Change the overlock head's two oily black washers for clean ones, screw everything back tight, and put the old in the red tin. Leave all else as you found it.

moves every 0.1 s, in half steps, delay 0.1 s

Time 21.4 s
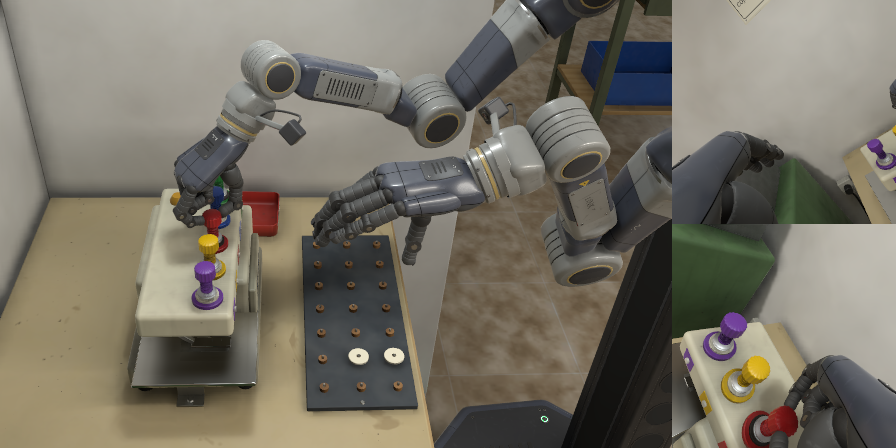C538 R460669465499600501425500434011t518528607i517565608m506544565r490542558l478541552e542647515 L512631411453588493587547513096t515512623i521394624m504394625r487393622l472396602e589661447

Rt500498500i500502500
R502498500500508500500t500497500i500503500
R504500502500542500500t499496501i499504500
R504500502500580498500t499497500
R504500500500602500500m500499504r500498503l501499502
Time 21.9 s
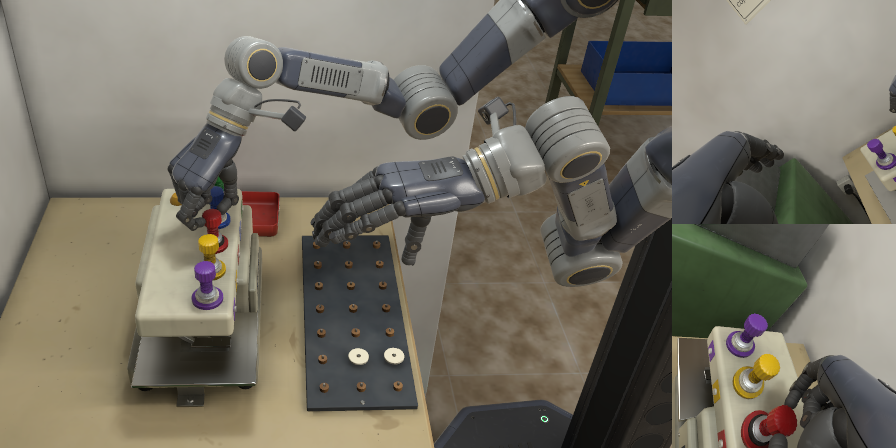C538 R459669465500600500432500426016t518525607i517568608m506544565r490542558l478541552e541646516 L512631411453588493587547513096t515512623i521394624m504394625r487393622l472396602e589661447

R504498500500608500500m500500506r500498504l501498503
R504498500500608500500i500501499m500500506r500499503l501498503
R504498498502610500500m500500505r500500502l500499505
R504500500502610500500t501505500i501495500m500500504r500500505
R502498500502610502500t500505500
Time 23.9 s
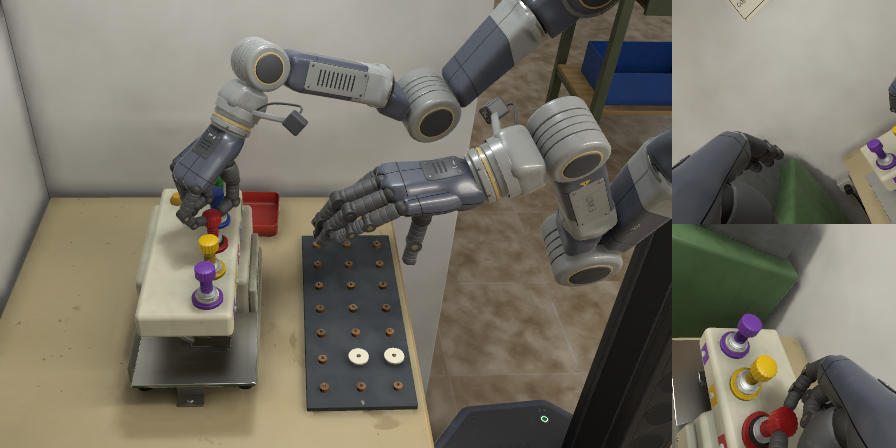C538 R460669465499600501436500423011t518528606i518565608m506544565r490541558l478541552e540645516 L512631411453588493587547513096t515512623i521394624m504394625r487393622l472396602e589661447

R502500502500506498500t500496501i500503500
R502500502500542500500t499496500i500504500
R504500500500580500500
R506498500500602500500m500500501r500500502l501500502
R504498500500608500500t499500500i499501500m500500504r500500503
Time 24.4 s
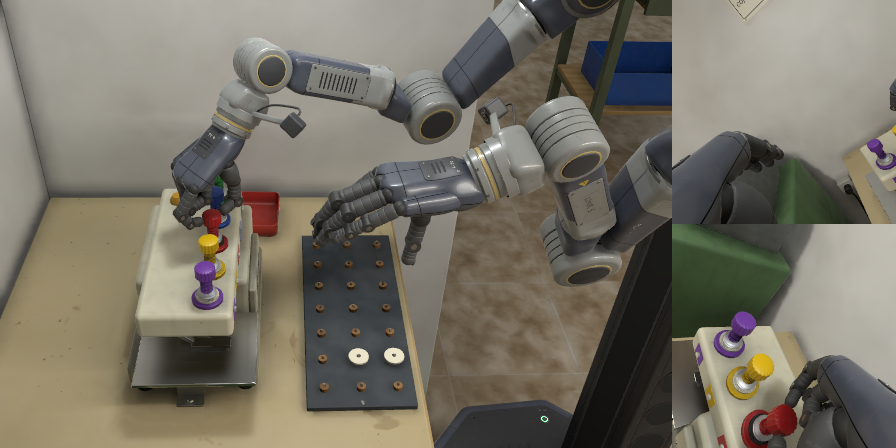C538 R460669465500600500420500440017t518524607i518569608m506544567r490540559l478540554e543648515 L512631411453588493587547513096t515512623i521394624m504394625r487393622l472396602e589661447

R502498498500608500500m500500505r500500504
R502498498502610500500t499500500m500500505r500501503l500500502
R504498500502610500500t500505500i501495500m500500504r500500504l500500504
R504498500502610502500i501495500m500500502
R504498500502590502500
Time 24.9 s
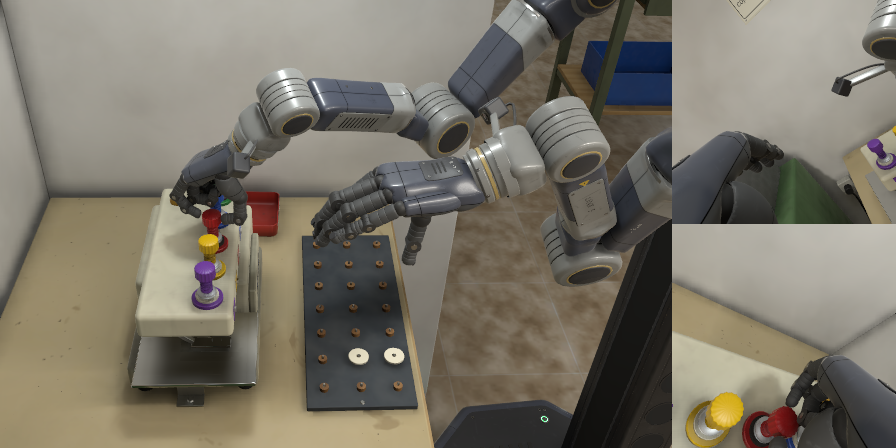C538 R460669465501600499408501539017t517524607i517569608m506544573r490541564l479539557e543644501 L512631411453588493587547513096t515512623i521394624m504394625r487393622l472396602e589661447

R504496500502556500500t500499499i500500499
Rt500501499i500498499m500500499r500500499l500500499
R502498502500494500500t500503498i500495498m500500497r500500497l500500497
R502498502500458500500t500506498i501494498l501500497
R502498502500420500500t500506498i501494498m500500497r500500497
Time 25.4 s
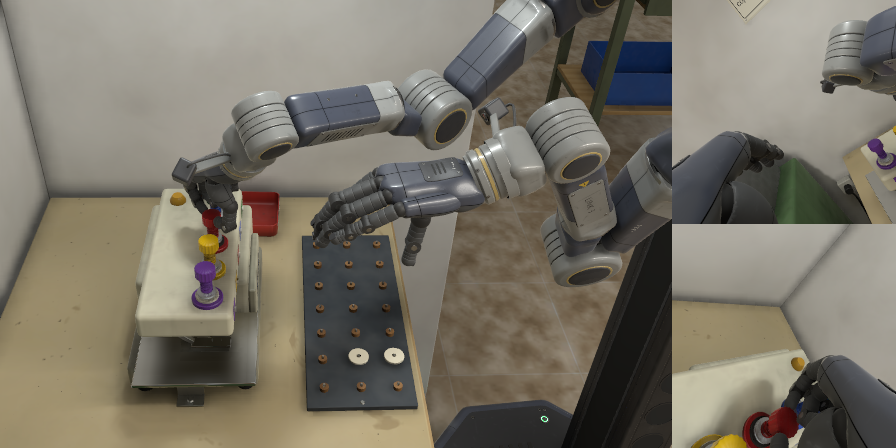C538 R460669465500600500432500574012t517527606i518565607m506544573r490540565l479539558e540635492 L512631411453588493587547513096t515512623i521394624m504394625r487393622l472396602e589661447

R502498502500398500500t500506498i501494498m500500497r500500497l501501498
R502498502500392500500m500500497l500500498e517546569
R500500502500392500500i501493498m500500497r500500497l500500498
R500500502498392500500m500500497r500500497l500500498
R502500502498390500500
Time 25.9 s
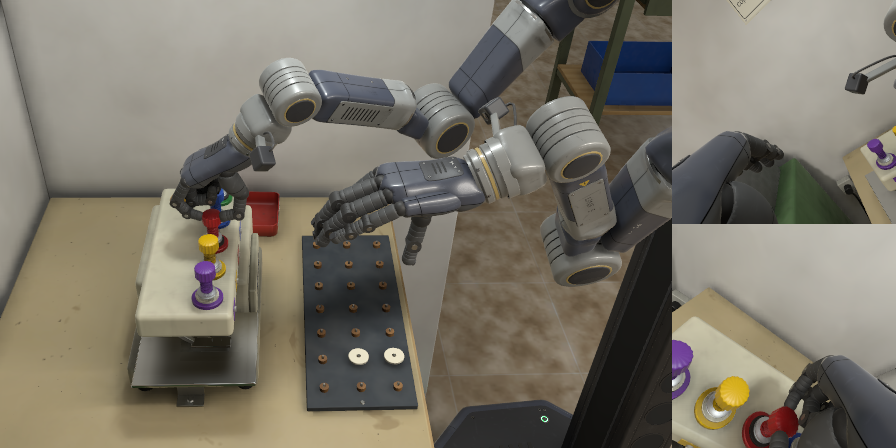C538 R460669465500600501402500481011t518528606i518565608m506544568r491540560l479540554e545649511 L512631411453588493587547513096t515512623i521394624m504394625r487393622l472396602e589661447

R500500500500390500500m500500497r499501497l500501498
R500500500500410500500t500502499i501496499m500500499r500500499l500500499
R502498502498444498500t500499500i500500499m500500501r500500501l500500501
R502498502498478498500t500498500i500502500m500500502
R502500502500506498500t499497501i499503500
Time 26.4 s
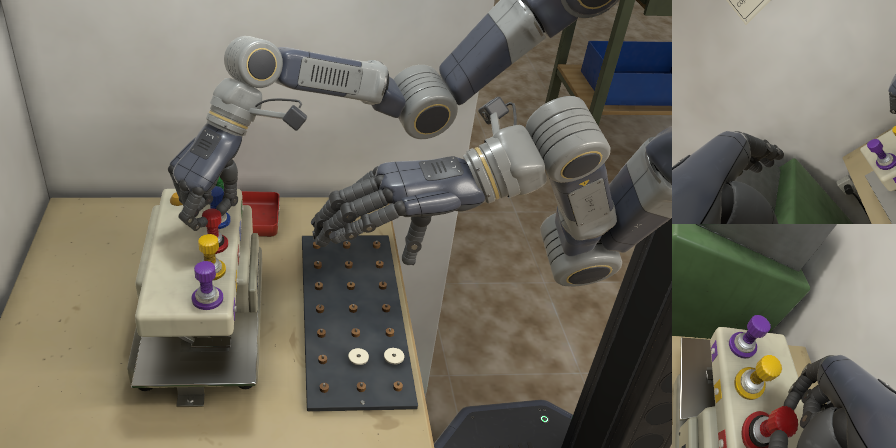C538 R460669465499600500442500419011t519528606i518565608m506544566r490540558l479540553e539644516 L512631411453588493587547513096t515512623i521394624m504394625r487393622l472396602e589661447

R502500502500542498500t499496500i500504500
R504500500500580500500t499497500
R506498500500602500500i500502500m500500502r500500502l500499501
R504498500500608500500m500500504r500500503l501499503
R502498500502610500500t499500500m500500505r500500504l500499504
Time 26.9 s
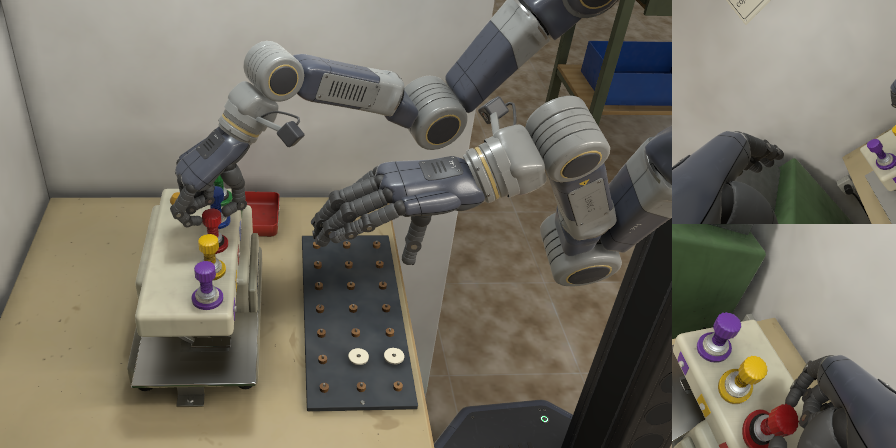C538 R460669466501600500410500457018t518524607i517570608m506544567r490540560l479540554e544649513 L512631411453588493587547513096t515512623i521394624m504394625r487393622l472396602e589661447

R502498498502610502500m500500505r500500504
R502498500502610502500t500505500i500495500r500500504l500500503
R504498500502610500500m500500502
R504496500502590500500
R504496500502556502500t500500499i500500499
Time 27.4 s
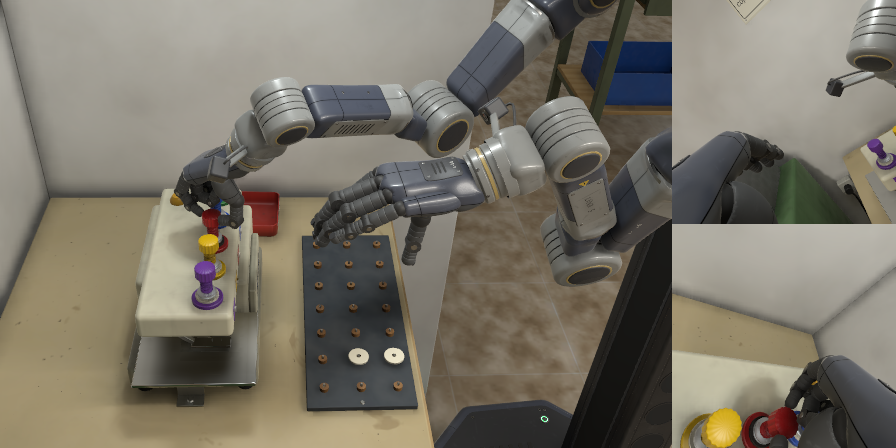C538 R460669465500600500423500564013t517527607i517566608m506544574r491540566l479539559e541637494 L512631411453588493587547513096t515512623i521394624m504394625r487393622l472396602e589661447

R504498502500528500500t500502498i500498498m500500499r499500498l500500499
Rt501504498i501496498m500500497r500500497l501500497
R502498502500502500500i501495498
Rt501506499i501494499m500500497r500500497
Ri501494498m500500497r500500497l501500498
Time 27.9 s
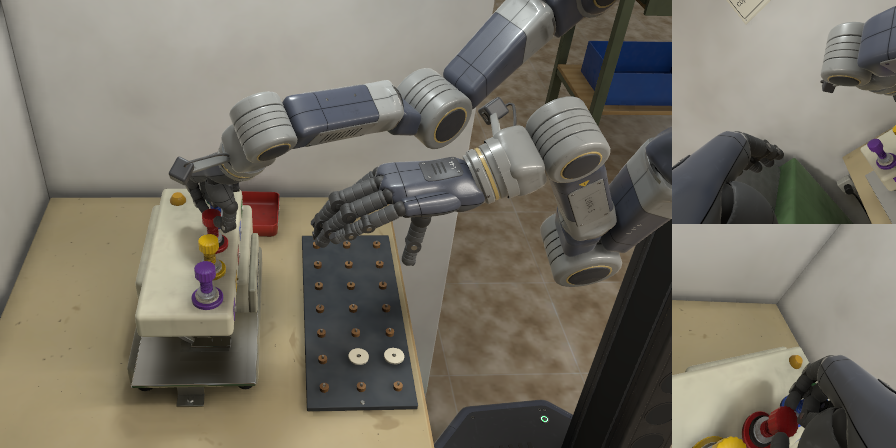C538 R460669465500600500437500577011t517527606i518565607m506544572r490540564l479539557e539634491 L512631411453588493587547513096t515512623i521394624m504394625r487393622l472396602e589661447

R502498502500494500500m500500497l500500498
R502498502500482500500t501506498m500500497r500500497l500500498
R500500502500456500500m500500497r500500497l500500498
R500500500500422500500t500506497m500500497l500501498
R500500502500398500500m500500497r500501497l500501498
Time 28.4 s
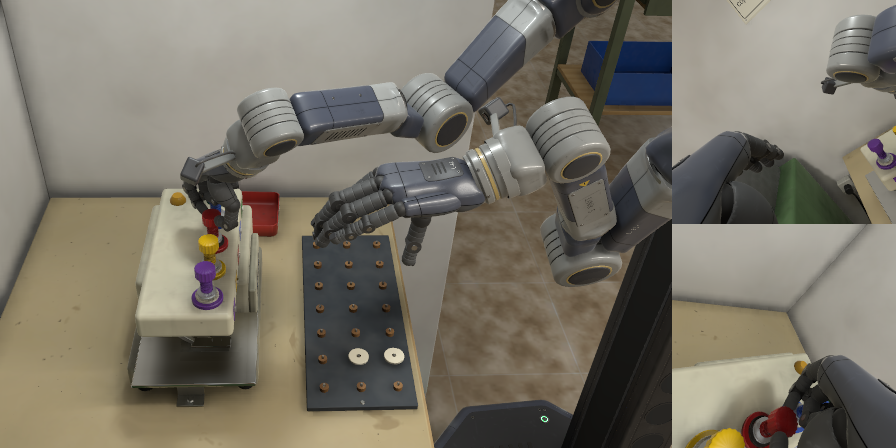C538 R460669465500600500424500565011t518528607i518565608m506544567r491540560l479539554e541638495 L512631411453588493587547513096t515512623i521394624m504394625r487393622l472396602e589661447

R500500502500392500500
R500500500500392500500m500501498l500501499e508528562
R500500500500390500500m500501498r499501499l500501499
R502500500500390500500
R502500500500392500500
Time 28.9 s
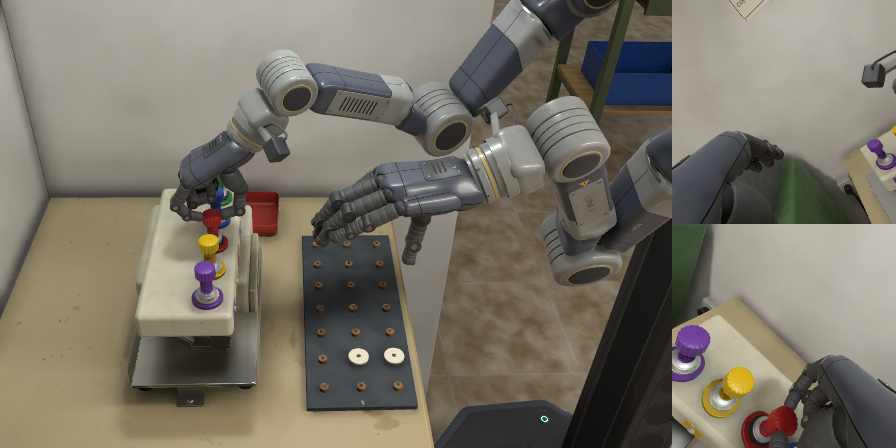C538 R460669465500600501408500460011t518528606i518565607m506545563r490541557l478541552e544649513 L512631411453588493587547513096t515512623i521394624m504394625r487393622l472396602e589661447

R502500500498410498500t500503499i501496499
R502498500498442498500t500499500i500499500m500500501r501500500
Rt500498500i500501500
R504500500500508500500t499497501i499503500
R504500502500542500500t499496500i499504500
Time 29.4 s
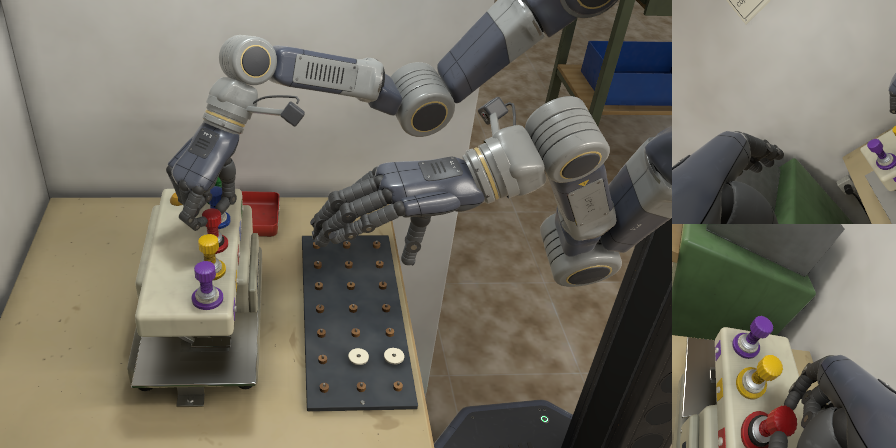C538 R459669465500600500444500417013t519527607i518566608m506545563r491541557l478541551e539644516 L512631411453588493587547513096t515512623i521394624m504394625r487393622l472396602e589661447

R504500502500580500500i500503500
R504498500500602500500m500499501r500499502l500499501
R504498500500608500500i500501500m500499505r499499502
R504498500502610500500m500500506r499499506l500498505
R502498498502610500500m500500506
